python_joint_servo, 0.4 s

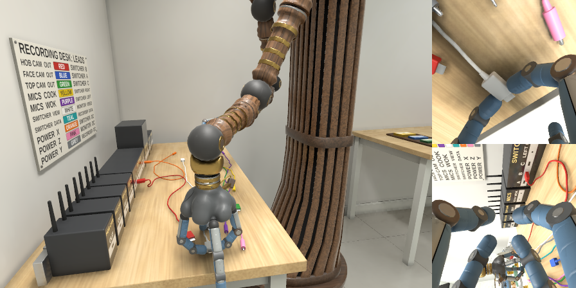R joints -54 -36 5 107 -113 -21 -13, 442 -4 175, 85 50 -15, -45 56 -69, 38, tips 0 -29 179, 29 0 179, 0 28 179, -28 0 179. L joints -3 23 66 75 -21 -85 -55, 498 610 15, 0 0 -100, -100 -6 0, 17, tips 0 18 162, 116 1 177, 0 -18 162, -116 0 177. Torso joints 600. Base. Camera 556 1164 436, -14 -96 -25, -99 15 -3
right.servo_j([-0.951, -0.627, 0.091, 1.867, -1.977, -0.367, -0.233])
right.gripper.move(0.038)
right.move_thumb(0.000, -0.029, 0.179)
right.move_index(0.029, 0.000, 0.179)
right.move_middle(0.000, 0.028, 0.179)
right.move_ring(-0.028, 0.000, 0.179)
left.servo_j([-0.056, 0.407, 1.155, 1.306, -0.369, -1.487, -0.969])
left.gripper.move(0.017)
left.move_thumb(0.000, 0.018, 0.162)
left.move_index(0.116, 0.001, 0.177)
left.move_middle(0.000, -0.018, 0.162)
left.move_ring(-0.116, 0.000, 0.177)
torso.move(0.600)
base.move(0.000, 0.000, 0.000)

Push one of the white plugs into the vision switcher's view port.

right.servo_j([-0.951, -0.626, 0.092, 1.868, -1.976, -0.366, -0.234])
right.move_middle(0.000, 0.029, 0.179)
right.move_ring(-0.028, 0.000, 0.178)
left.servo_j([-0.048, 0.406, 1.151, 1.279, -0.369, -1.460, -0.964])
left.gripper.move(0.026)
left.move_thumb(0.000, 0.024, 0.162)
left.move_index(0.141, 0.000, 0.162)
left.move_middle(0.000, -0.024, 0.162)
left.move_ring(-0.134, 0.000, 0.167)
